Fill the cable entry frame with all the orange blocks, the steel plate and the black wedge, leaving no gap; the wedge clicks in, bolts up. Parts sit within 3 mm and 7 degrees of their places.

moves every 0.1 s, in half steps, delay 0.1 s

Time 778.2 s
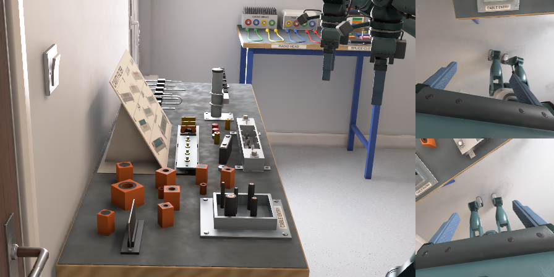C520 R584600666499600500527501596110e625559728 L592588572499600500526500596110e636546511

hold
B503501504
B510505513
B519510526
B528516540
B537521552
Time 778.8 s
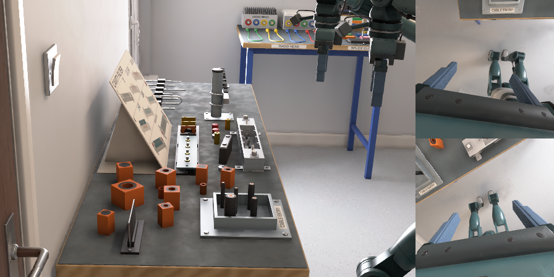C520 R579600661499600499523501597110e617559725 L591588568499600500523501597110e636546509

B544525561
B549528568
B552531574
B553532577
B554532577
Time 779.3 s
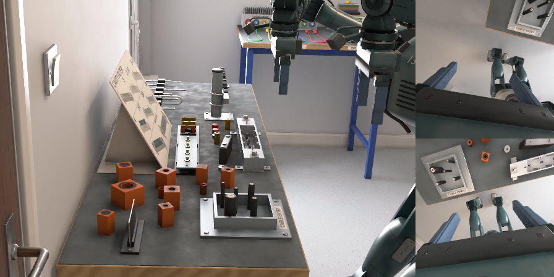C520 R544600624500600499497501600110e571559699 L580588537499600500497500600110e638546493

B552531575
B549529570
B544526563
B538522553
B530517543
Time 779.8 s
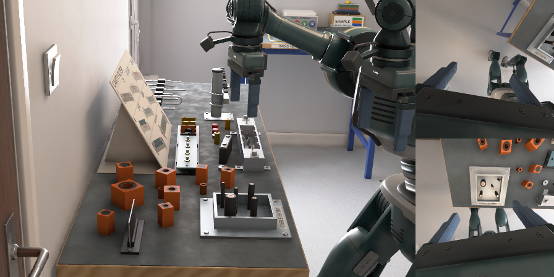C520 R521600579500600500472500596110e526559657 L577588504499600500471500596110e646546477

B521512530
B512506517
hold
hold
hold
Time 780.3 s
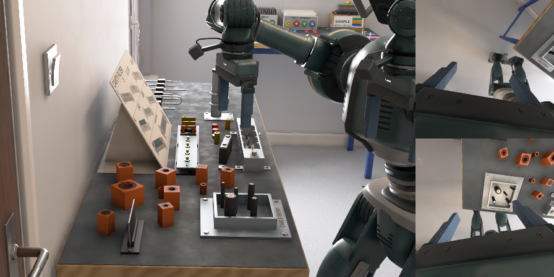C520 R516600564500600500464500593110e513559639 L579588494499600500464500593110e649546471

hold
hold
hold
hold
R490516513500502500496
R478534525500506500488
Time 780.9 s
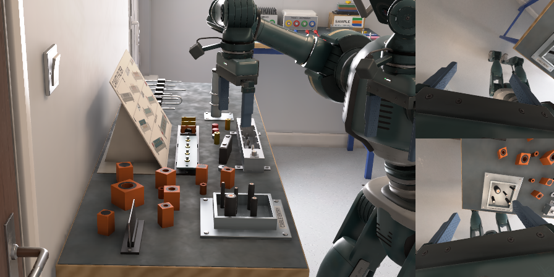C520 R516600565500600499464501593110e513559639 L579588494499600499464500593110e649546471

R466554539500510500500
R458566548500510500489
R454570551500512500500
R451572553500512500492
R453572553500512500500
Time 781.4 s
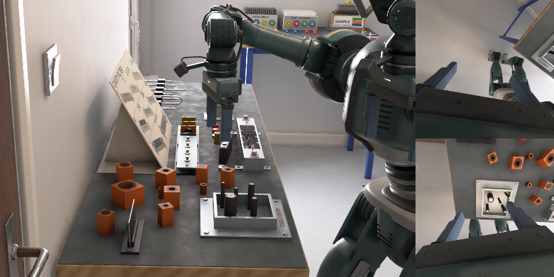C520 R507614575500600499472501596090e511567650 L579588494499600499464500593110e649546471

R453572555502512500492
R453572553502512500500e505530543
R453574553500512500492e506530537
R451572553500514500500e508530538
R451572553500514500493
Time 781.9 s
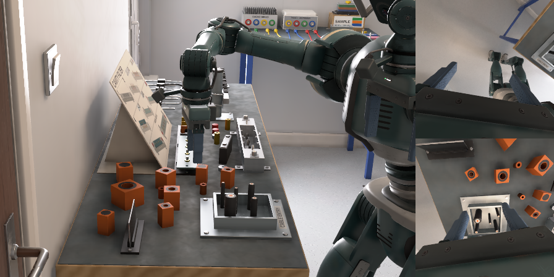C520 R495632588500600500482500598069e512577663 L579588494499600499464500593110e649546471

R454570551500512500500
R458566550500510500497
R466552539500508500500
R476534525500506500500
R488516512
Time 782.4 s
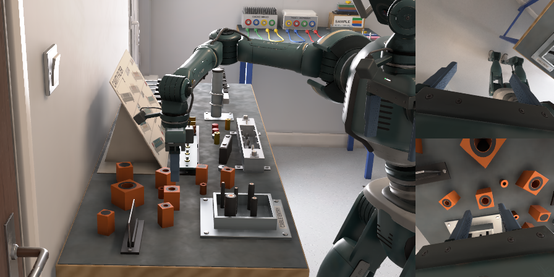C520 R482651602500600500494500600055e513585670 L579588494499600499464500593110e649547471

hold
R500500500
hold
R500502498
R503516492500502500500
R504530486502502500494
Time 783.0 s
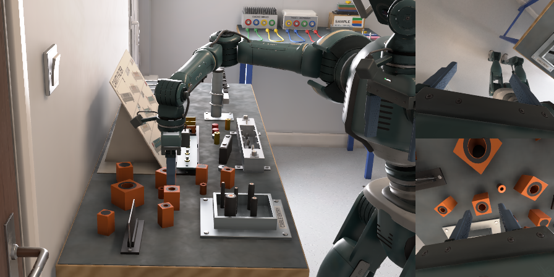C520 R481654604500600500495500600055e514586670 L579588494499600499464500593110e649546471

R504536490
R503534496
R500522500
R500508500
hold
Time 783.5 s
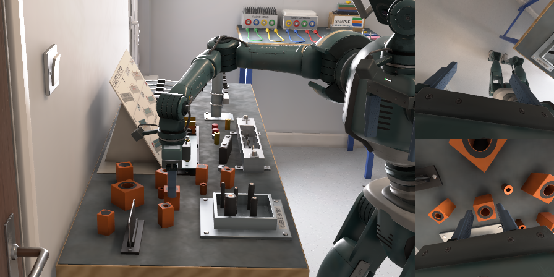C520 R481661602500600501496500600049e513590668 L579588494499600499464500593110e649546471

R500498500498500502478
hold
R500500500500500500500
hold
R500496498
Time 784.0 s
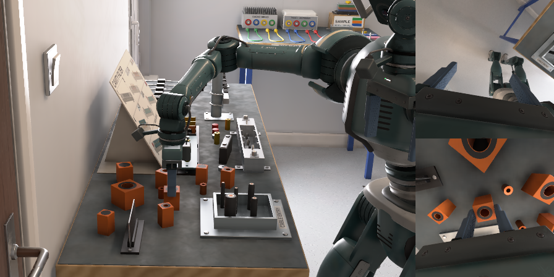C520 R481661602500600500496500600039e513590668 L579588494499600499464500593110e649546471

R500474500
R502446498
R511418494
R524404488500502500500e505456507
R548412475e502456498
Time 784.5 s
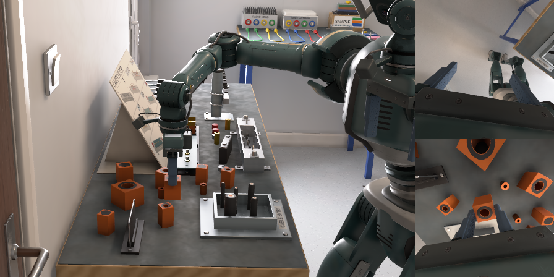C520 R482651601500600500496500600039e513586669 L579588494499600499464500593110e649546471

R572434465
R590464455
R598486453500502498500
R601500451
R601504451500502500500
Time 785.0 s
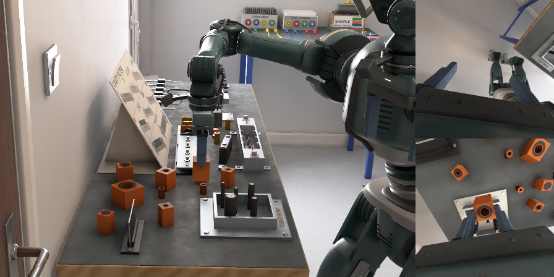C520 R502637592500600500497500600027e513578666 L579588494500600499464500593110e649546471

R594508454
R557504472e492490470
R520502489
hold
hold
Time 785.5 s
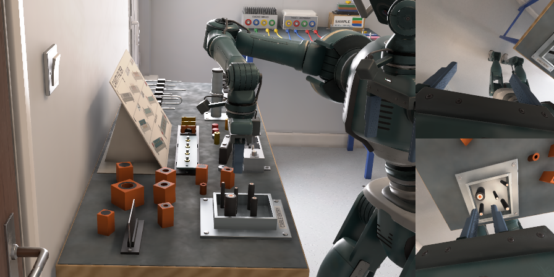C520 R520638583499600500498499600027e510576657 L579588494499600499464500593110e649546471

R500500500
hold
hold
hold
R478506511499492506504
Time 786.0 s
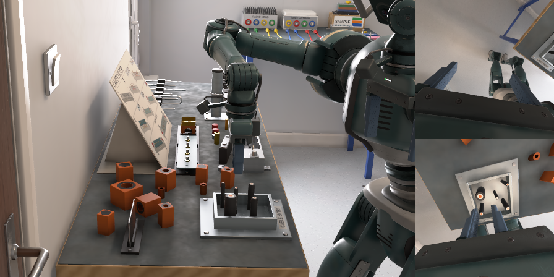C520 R520638583500600500498500600027e510576657 L579588494499600499464500593110e649546471

R452512521498482512511
R426518533495470517500
R409522540495464521508
R400526545494462523500
R402528543492460525500
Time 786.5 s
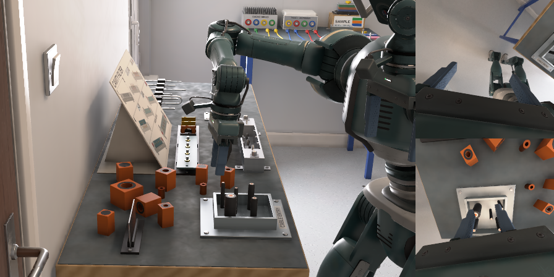C520 R506641589488599496479501598046e513579666 L579588494499600499464500593110e649546471

R409530538489460529503
R416532531485460532500
R425534525480462535500
R434534522476464535500
R451526515481470529500
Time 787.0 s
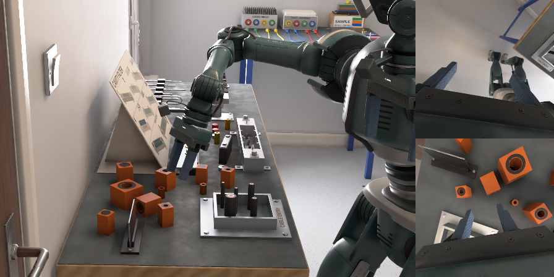C520 R482649599466591477446501584049e520586683 L579588494499600500464500593110e649546471

R468518509487480520500
R485510504492490511500
hold
hold
hold
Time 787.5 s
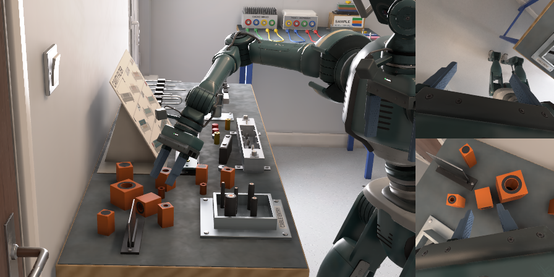C520 R474654601457582462433500574049e526590690 L579588494499600499464500593110e649546471

R493520493500498500500e491500491
R486538486e483506479
R484540485500498500500
R486534486
R488528488
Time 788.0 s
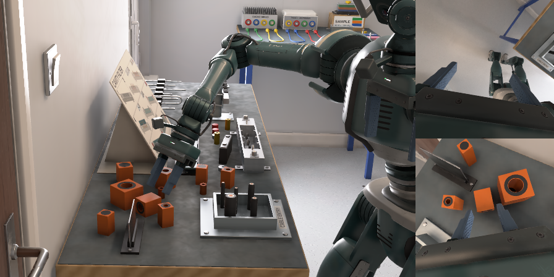C520 R472660599458582461432500573049e523591686 L579588494499600499464500593110e649546471

R490524488
R493514495
hold
R500500500
R500500500500500500478
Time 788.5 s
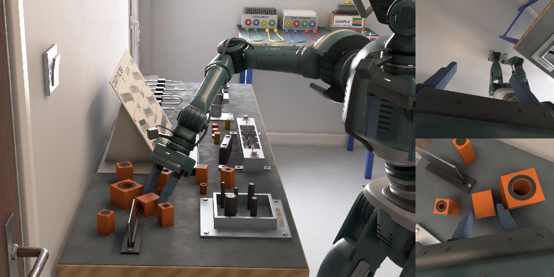C520 R470665597458582461432500573049e521593683 L579588494499600499464500593110e649546471

hold
hold
hold
hold
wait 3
R500474500
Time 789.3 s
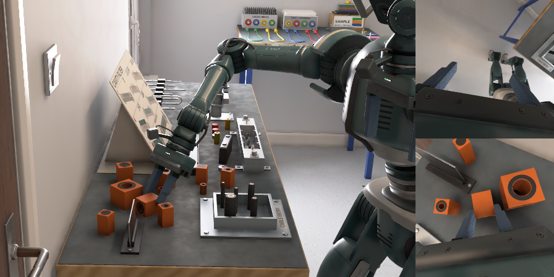C520 R470665597458582461432500573039e521593683 L579588494499600499464500593110e649546471

R500442500
R500410498
R502400498501502496500
R506422499509516483500
R512454500519534471500e472460457
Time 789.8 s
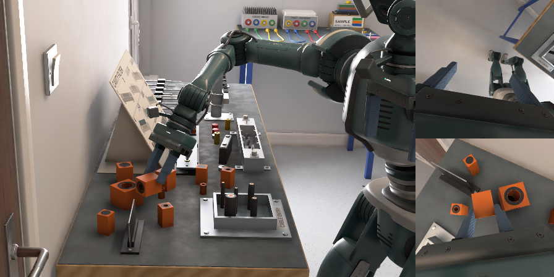C520 R470651597458582461432500573039e522588686 L579588494499600499464500593110e649546471

R514474498524544463500
R516480499524544461500
R516482499520544461500
R516484499516544460500
R516490500513544457500
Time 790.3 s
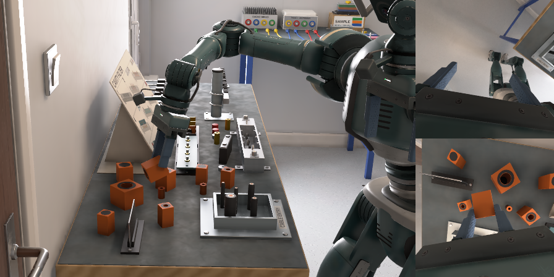C520 R474640597479597490463502593039e515579671 L579588494500600499464500593110e649546471

R516492500509544455500
R516494500505544454500
R516496502503544456500
R514498502499544455500
R514500502493546456500
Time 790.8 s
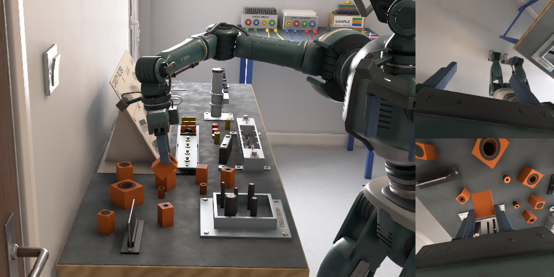C520 R479638597519598498504502600039e510580660 L579588494499600499464500593110e649546471

R516504504491546456500
R515506506488544458500
R517508507484544459500
R517512507478544462500e514532543
R515516506473544463500
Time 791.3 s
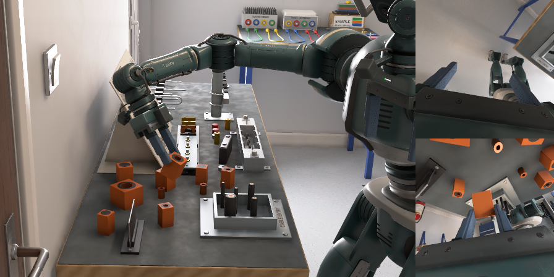C520 R483639598551582474544501590039e511588662 L579588494499600499464500593110e649546471

R513522506475544464500
R511542506480534471500
R509564505487522482500
R506576503493512491500
R504572503498504498500
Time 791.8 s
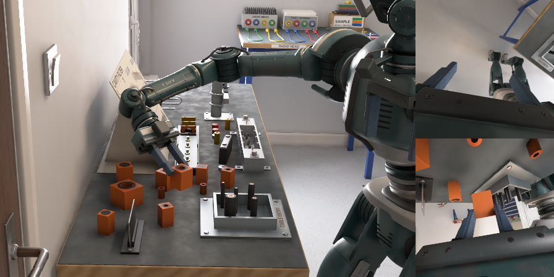C520 R486648599557558442572500570039e515599672 L579588494499600499464500593110e649546471

R502552500
R500532500
R500520500
R500516500500500500517
R500510500
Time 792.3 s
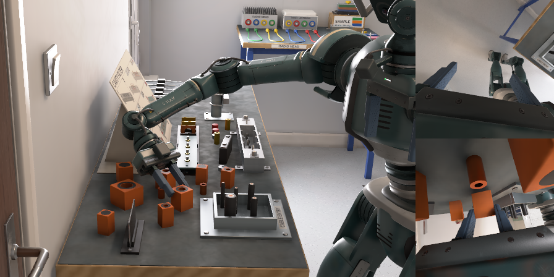C520 R486661600556557440573500569039e516605670 L579588494499600499464500593110e649546471

hold
hold
hold
hold
R493484507
R486466514502500502500
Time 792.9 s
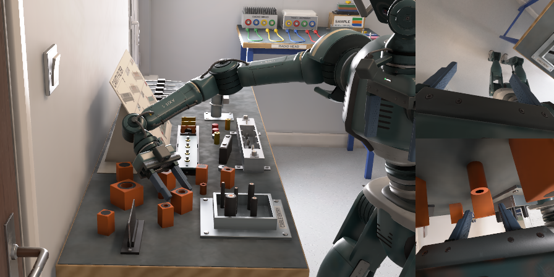C520 R486662600556557440573500568056e516606670 L579588494499600499464500593110e649546471

R488454512505500505500e498466514
R497456504511500510500
R502472498523500522500
R505490495533498534500
R507500491539498538500
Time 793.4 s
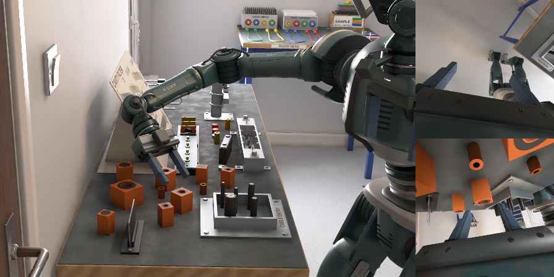C520 R484653601551567446573500568056e516597674 L579588494499600499464500593110e649546471

R507502491541500539500
R507500491541500539500
R507498491541500539500
R505498493541500537500e488452472
R505496495539500534500e485458463
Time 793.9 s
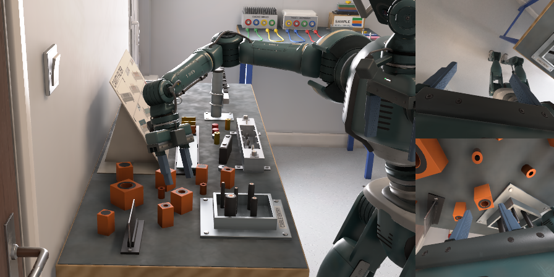C520 R486653599522595476573501569056e515586674 L579588494499600499464500593110e649546471

R503496494530500527500
R503498496519500519500
R502500498511500510500
hold
R500498500
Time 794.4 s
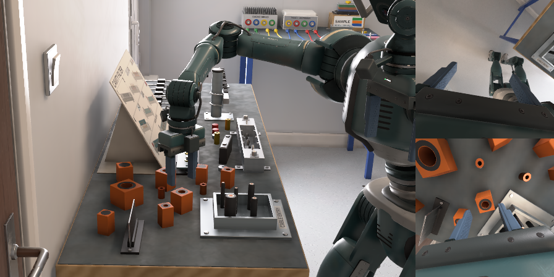C520 R487652598500600500573500569056e513579667 L579588494500600499464500593110e649546471

hold
hold
hold
R502522502500496500500
R502542502500490500494
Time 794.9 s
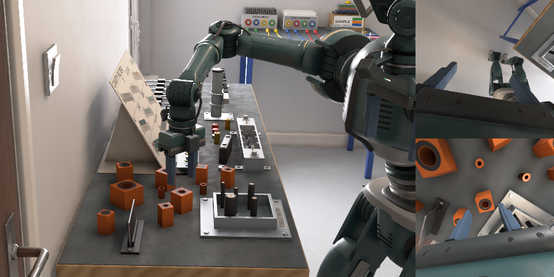C520 R487652598500600500572500569056e513579667 L579588494499600499464500593110e649546471

R502548502
R500538500498498500474
R500522500
R500508500500500500500
hold
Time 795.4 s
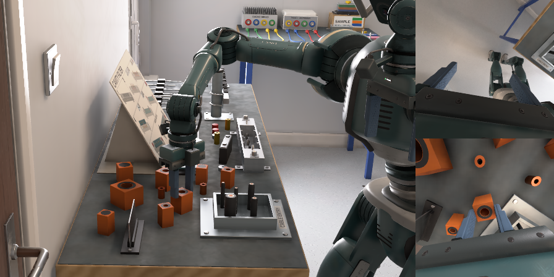C520 R488661598500600500570500572039e512584666 L579588494499600499464500593110e649546471

R500500502
R500480502
R502454500
R507424495e507458507
R518410491500498500500
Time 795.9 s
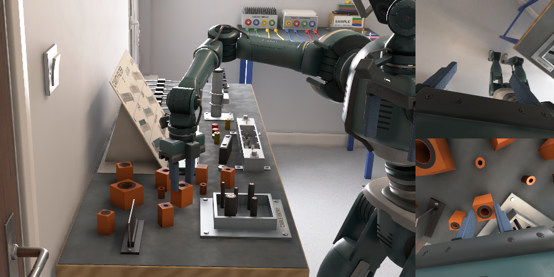C520 R488655598500600500570500572039e512582667 L579588494499600499464500593110e649546471

R537414482500486500500
R557432472500472500500
R572456465500458500500
R583476460500448498500
R592494458500446498500
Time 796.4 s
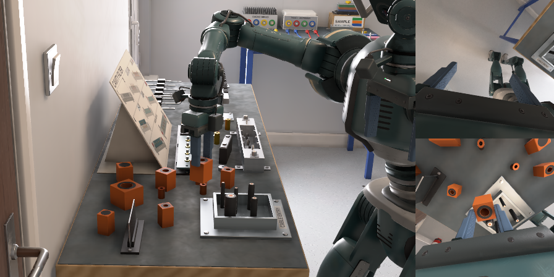C520 R502637592499600500551500586039e514572666 L579588494499600499464500593110e649546471

R594502456500448500500
R594508456500450500500
R589506459500452498500e488492446
R570506468498464498500e493492454
R548502477498476500500
